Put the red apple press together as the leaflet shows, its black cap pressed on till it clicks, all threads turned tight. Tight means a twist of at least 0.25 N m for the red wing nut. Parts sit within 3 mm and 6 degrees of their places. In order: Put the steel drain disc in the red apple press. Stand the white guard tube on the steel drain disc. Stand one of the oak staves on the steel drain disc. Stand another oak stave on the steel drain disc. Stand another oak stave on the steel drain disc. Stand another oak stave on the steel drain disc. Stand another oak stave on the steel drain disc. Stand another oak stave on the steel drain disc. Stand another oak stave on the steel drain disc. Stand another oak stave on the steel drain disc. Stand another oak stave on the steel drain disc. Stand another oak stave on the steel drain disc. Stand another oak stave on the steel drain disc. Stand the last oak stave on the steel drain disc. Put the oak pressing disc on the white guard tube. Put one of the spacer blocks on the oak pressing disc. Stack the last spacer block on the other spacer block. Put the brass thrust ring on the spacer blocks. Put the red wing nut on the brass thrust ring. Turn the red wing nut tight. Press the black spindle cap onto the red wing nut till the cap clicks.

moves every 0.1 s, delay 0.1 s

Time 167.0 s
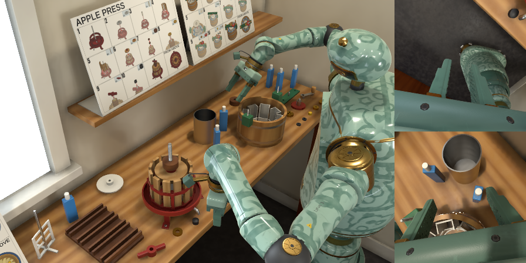C536 R543717609445581479462498593076e646672635 L520722446500600500527500596028e550678381

R530509559500511501500
R527514559500510501500
R521522555499509501500e519514492
R514530550499508501500e508509496
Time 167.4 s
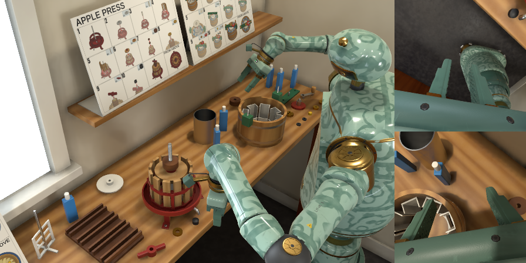C536 R554721633441579486476499597076e659680631 L520722446500600500527500596028e550678381

R506537544500507501500e498500501
R501541539501505500500e489491505
R498544536500504500500e479486509
R496545534500504500500e471486510
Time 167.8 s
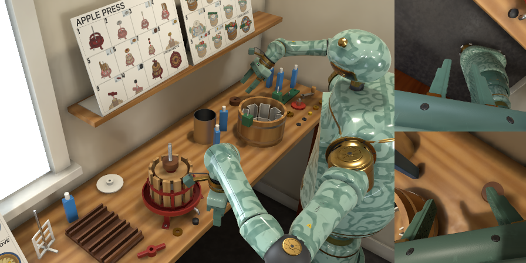C536 R556735649439579490483500599076e657679632 L520722446500600499527500596028e550678381

R496540531501504500500
R497531525501504500500
R499518514
hold
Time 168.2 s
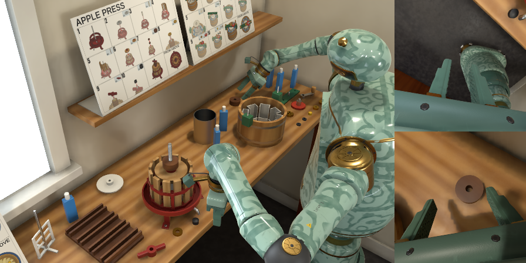C536 R554751661439579493488500599076e646675635 L520722446500600499527500596028e550678381

hold
hold
R500500500
hold
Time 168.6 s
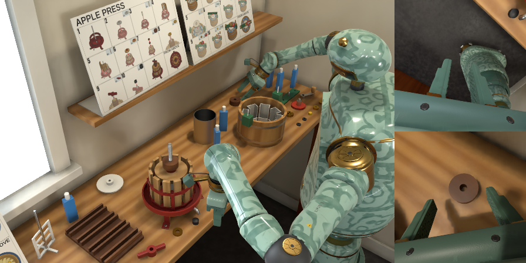C536 R554752662438579494489500599076e644675635 L520722446500600499527500596028e550678381

R499501501
R493506502
R487512503
R483517502
R484519500e478507500
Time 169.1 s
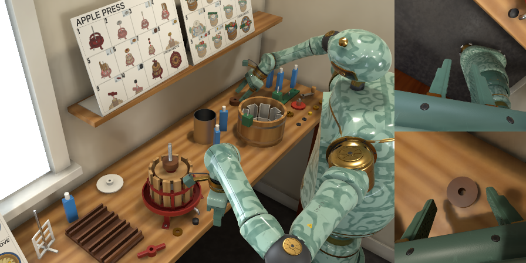C536 R551755663439579493489500599076e639675636 L520722446500600499527500596028e550678381

R491512499
R498505499500500501500
hold
hold
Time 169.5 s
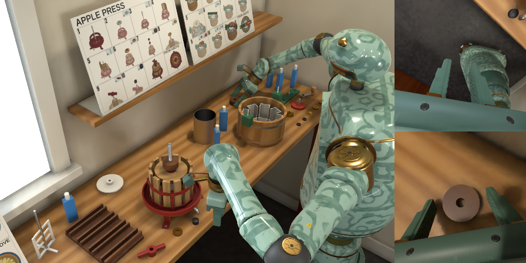C536 R547760663438578493489500599076e633677636 L520722446500600499527500596028e550678381

R500499500500500500460
R500499500500500500460
R500499500500500500460
R501500500500500500490
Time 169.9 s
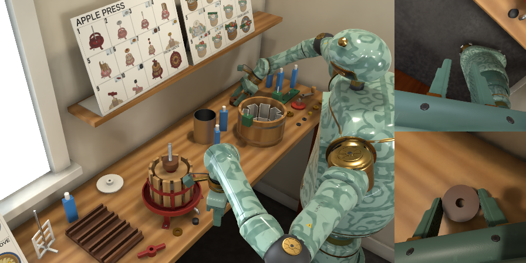C536 R547760663438578493489500599050e633677636 L520722446500600499527500596028e550678381

R500500500500500500490
R500499500500500500490
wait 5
R500486497501499500500
R498472492503498500500
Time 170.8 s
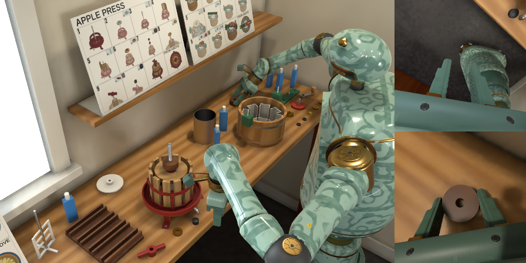C536 R547760663438578493489500599050e633677636 L520722446500600499527500596028e550678381

R493465479507494501500
R489466466510490501500
R486466458513487501500
R485466455514485500500
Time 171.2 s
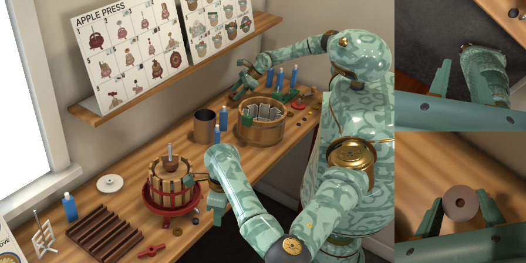C536 R544746653438578496479488597050e642674636 L520722446500600499527500596028e550678381

R483466453515484500500
R483467451515483500500
R481467448514483499500
R480468446511484498500
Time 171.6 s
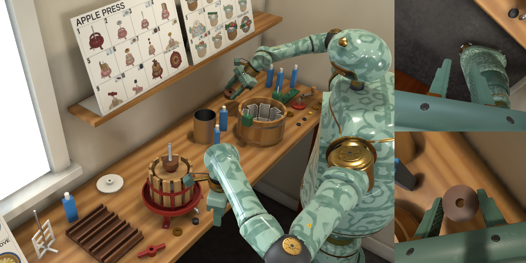C536 R538734635438579499461470587050e642673636 L520722446500600499527500596028e550678381

R479471446506485498500
R479476448501487497500
R478477446498489496500
R476477442496490496500
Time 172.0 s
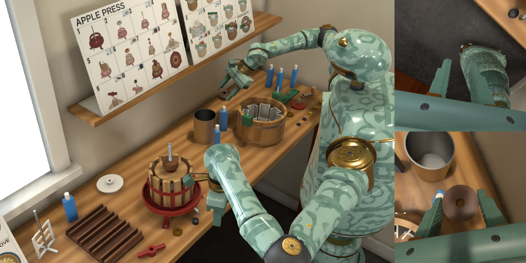C536 R529722613441581494443463573050e631668636 L520722446500600499527501596028e550678381

R475477439495490496500
R476478439495490496500e453481487
R478480441495491496500e454481484
R479481442494492497500e456483481
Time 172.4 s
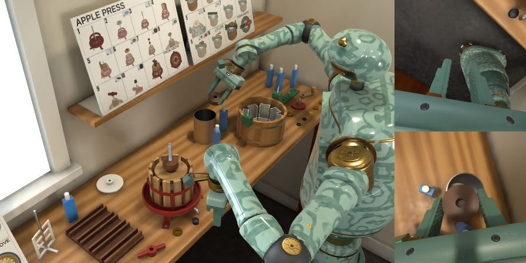C536 R519713589448584482431472566050e611661633 L520722446500600499527501596028e550678381

R480483443494493497500
R480483445494493497500
R480484445494493497500
R481484444494493497500
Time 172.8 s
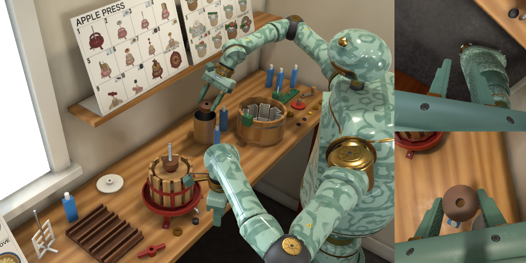C536 R511705565456585470422481560050e593655624 L520723446500600499527501596028e550678381

R481484444495493497500
R480484444494493498500
R480484444494493498500
R480484444494493498500
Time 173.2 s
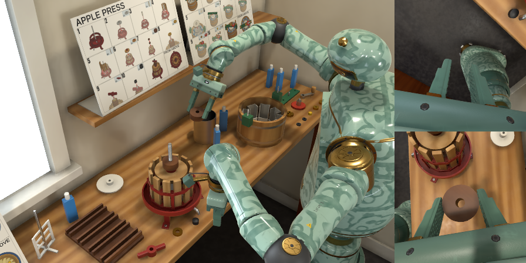C536 R503699541464584459416489553050e577653611 L520722446500600499527501596028e550678381

R480484444494493498500
R481485445494493498500
R483486453494494499500
R486488463495495500500
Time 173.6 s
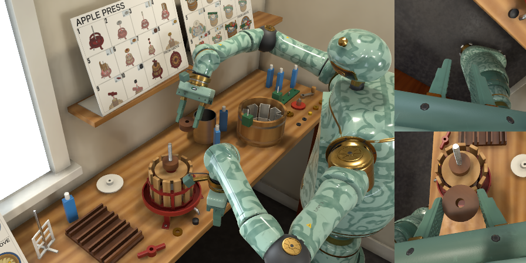C536 R495693518473582449410497544050e564653593 L520722446500600499527501596028e550678381

R492493480
hold
hold
hold
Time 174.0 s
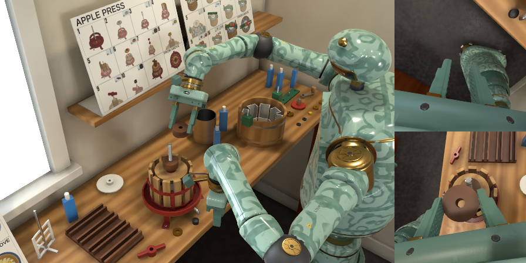C536 R491690507475579445408499540050e560654584 L520723446500600499527500596028e550678381

hold
hold
hold
hold
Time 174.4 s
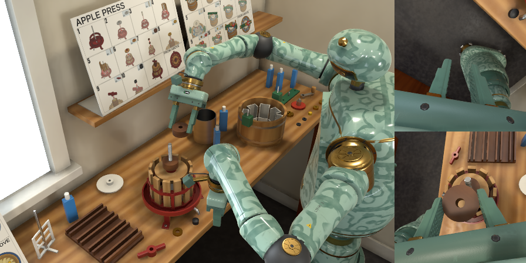C536 R491690508475579445408499540050e560654584 L520722446500600499527500596028e550678381

hold
R501500501
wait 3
R494501493
R487502486
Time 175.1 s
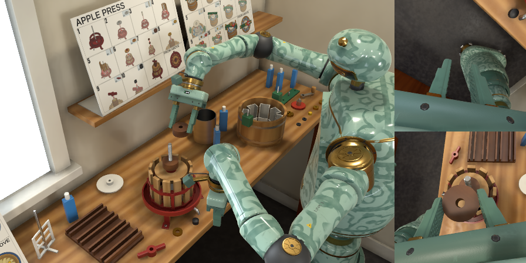C536 R491690508475579445408499540050e560654584 L520722446500600499527500596028e550678381

R483504481
R483504481
R488504486
R493503493
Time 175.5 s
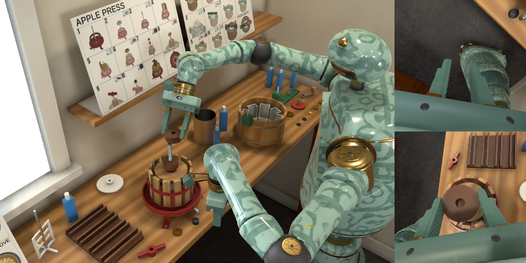C536 R485691501476580445408500540050e557656574 L520723446500600499527500596028e550678381

R497504498
R499505499
R500506500
R501507500
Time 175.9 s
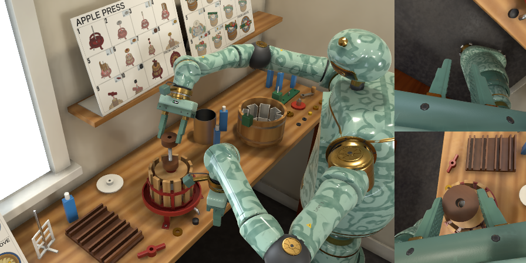C536 R483694499475579445408499540050e556658571 L520722446500600499527500596028e550678381

hold
hold
R500500500
hold
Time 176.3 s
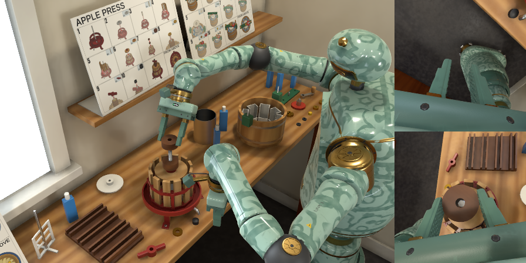C536 R483695499475579445408499540050e556658571 L520722446500600499527500596028e550678381

R501501500
R501509500
R501520500
R501527500
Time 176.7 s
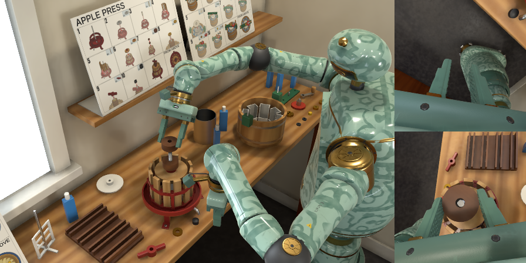C536 R483698499475579445408499540050e555659571 L520722446500600499527500596028e550678381

R500528500
R500523500
R501517500
R501508500
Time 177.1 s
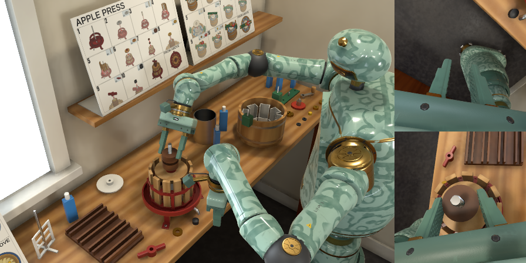C536 R482709499475579445408499540050e555665572 L520723446500600499527500596028e550678381

hold
hold
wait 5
R501500499500500500522
hold
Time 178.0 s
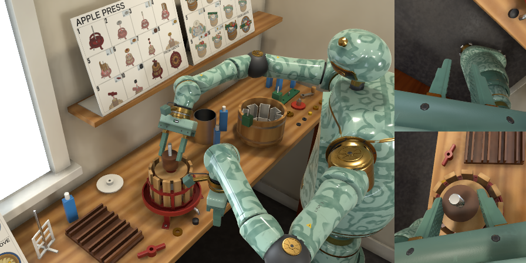C536 R482710499475579445408499540050e555667572 L520722446500600499527500596028e550678381

hold
hold
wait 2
R505489509 L492509506503506502500
R511481518 L483519512507513505500
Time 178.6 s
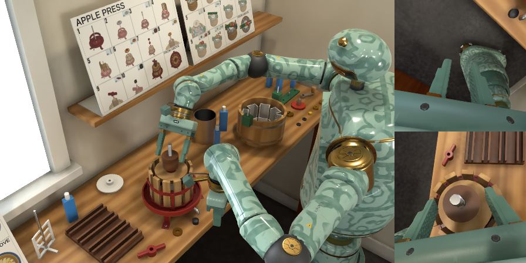C536 R483710499475579445408499540072e555667572 L520723446500600500527500596028e550678381

R521481528 L475529519510519508500
R531488533e518487548 L470534523512523511526
R539493539e525489555 L468537525513525513500
R544496543e530491555 L467536525513525515500
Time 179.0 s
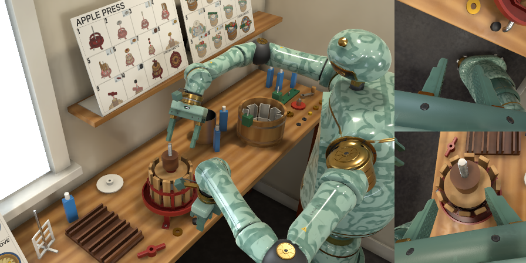C536 R492704511474579445409498541072e559661587 L509736455491598516554491584053e549683382

R548498545 L466537525512525516500
R548498545 L468535524511523517500
R548498545500499498500 L472530520509519516500
R546498543 L478522515507513513500
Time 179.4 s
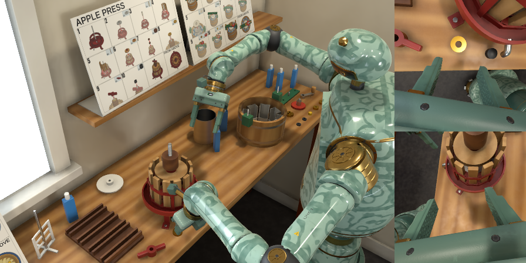C536 R511703529474579445409498541072e574659609 L495751465480591537580494559054e549692385

R539498536 L488512508504507508500
R530499527 L496504503
R518499515
hold
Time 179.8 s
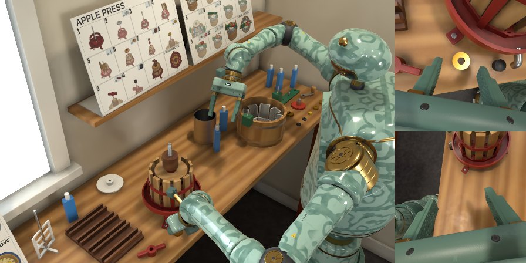C536 R526702543475579444409499540072e590660623 L491756468476587543586499551054e548696387

hold
hold
L499507505
L497515510
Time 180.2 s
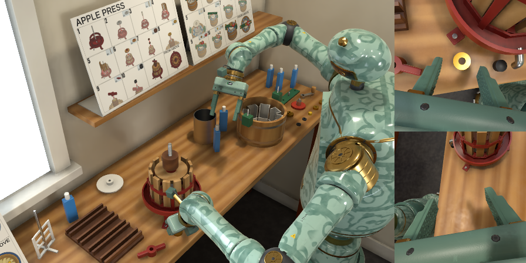C536 R526702543476580445408500540072e592660624 L491756468475587543586499552054e548696387

L496520512
L496518511
L499511507
hold
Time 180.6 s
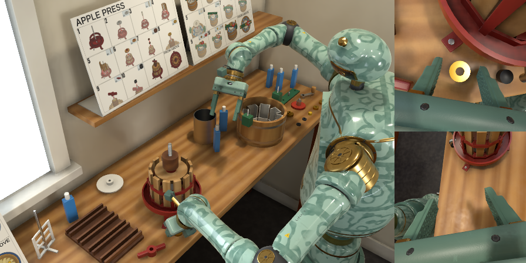C536 R526702543476580445408500540072e592660624 L489764473476587543586499551054e546700392

hold
hold
L500500500500500500460
L500500500500500500460
L500500500500500500460
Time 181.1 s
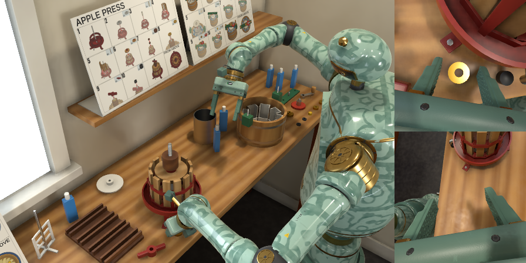C536 R526702543476580445408500540072e592660624 L489764473475587543586499552050e546701392

L500500500500500500490
L500500500500500500490
L500500500500500500490
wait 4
L504487494500501500500
L508473489500503500500
L509460490499507500500
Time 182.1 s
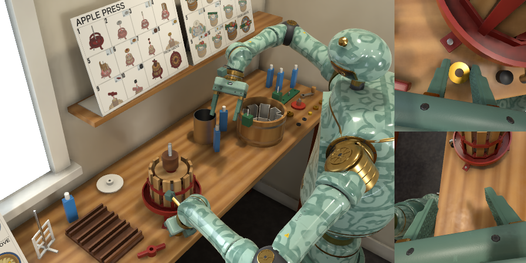C536 R526703543476580445408500540072e592660624 L490762472476587543586499551031e546700391

L509453494498511499500
L506445503497517498500
L504440512497521497500
L502437520497523497500
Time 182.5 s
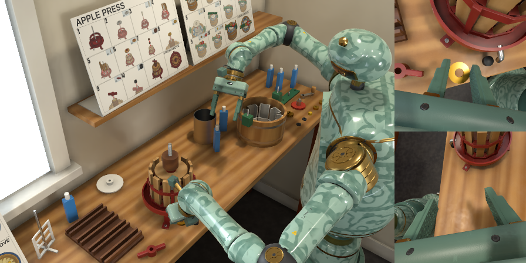C536 R527702543476580445408500540072e592660624 L493744469483588544593499538031e546691387

L501436523498523498500
L501436524500523498500
L501437525501524498500
L499441528502525499500
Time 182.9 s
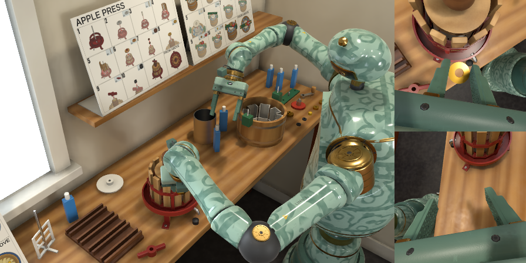C536 R526702543476580445408500540072e592660624 L493715479503589545600496502031e534678399

L495448532502525499500
L489462538503525500500
L484477542504523501500
L483492538504518502500
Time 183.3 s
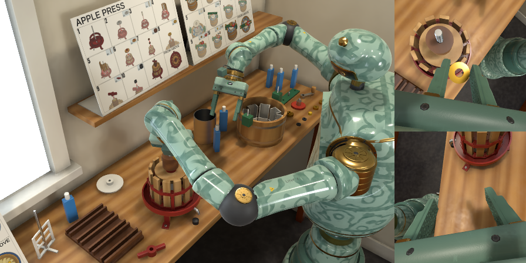C536 R526702543476580445408500540072e592660624 L491697491518588544595495470031e526669414

L485500530503513502500
L492503516502507502500
L497502505
L500501499500500501500
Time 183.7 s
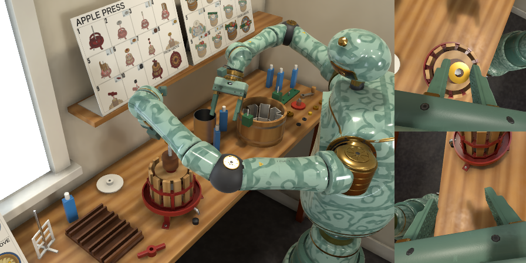C536 R526703544476580445408500540072e592660624 L485695504526586543587498451031e522665431

L500500499
hold
hold
L501503500
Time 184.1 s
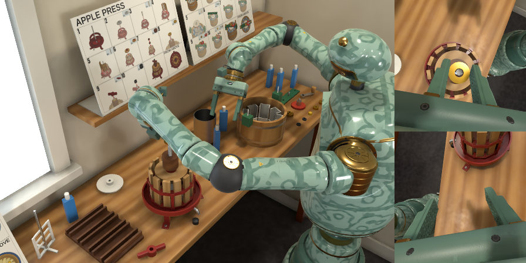C536 R526702543476580445408500540072e592660624 L485695503526587543587499451031e522665431

L501506500501500500500
L501509500
L501509499
L501506499
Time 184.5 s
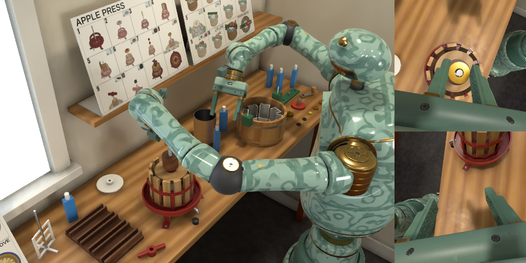C536 R526702543476580445408500540072e592660624 L485697504526586544587499451031e522667430

hold
hold
hold
L501510500
L500521500
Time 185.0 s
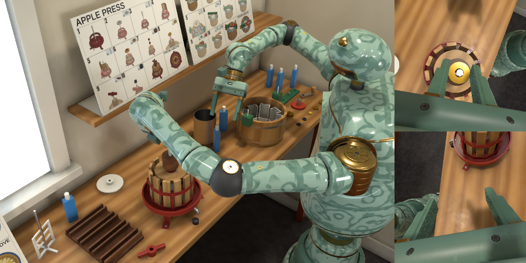C536 R526702543476580445408500540072e592660624 L485699503526586544587499451031e522668430

L500524500
L500518500
L500510500
L500503500
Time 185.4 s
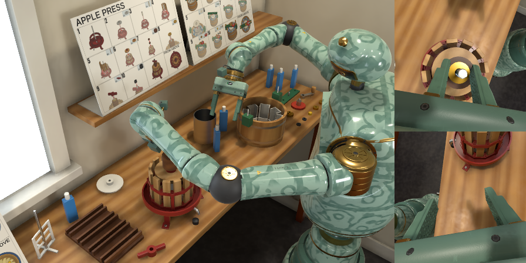C536 R526702543476580445408500540072e592660624 L485708503526586544587499451031e522673429

hold
hold
L501500500500500500523
hold
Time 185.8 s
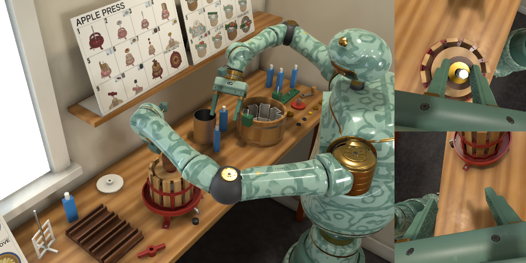C536 R526702543476580445408500540072e592660624 L485708504526586544587499451045e522673429

hold
hold
L500500500
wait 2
L497491494
L494485487499501501500
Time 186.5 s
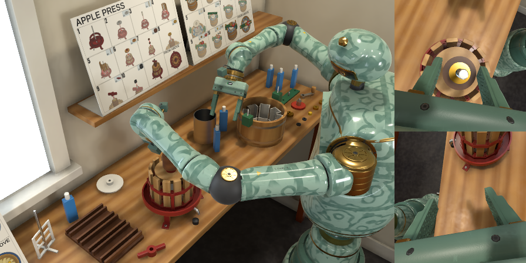C536 R526702543476580445408500540072e592660624 L485708503526586544587499451054e522673429

L491489480498503503500
L490502475496505506500
L486518467493509510500
L484531460490513513500
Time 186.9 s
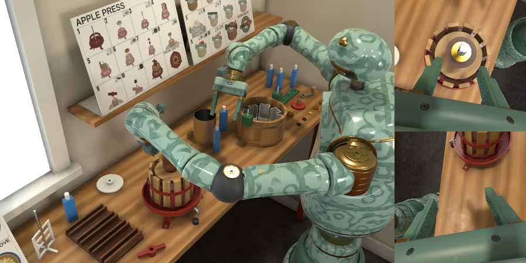C536 R526702543476580445408500540072e592660624 L480708492521590537583503444054e523669425

L485538458489514512500
L487541458489514511500
L490542460491514510500
L492541462492514509500
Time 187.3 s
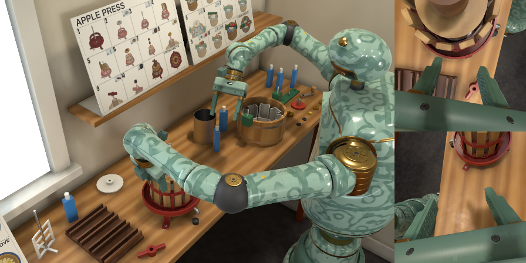C536 R526702543476580445408500540072e592660624 L475723477513597522571506430054e524671420

L494542464492513507500
L495542465492512506500
L495542465492512505500
L495540466492511505500
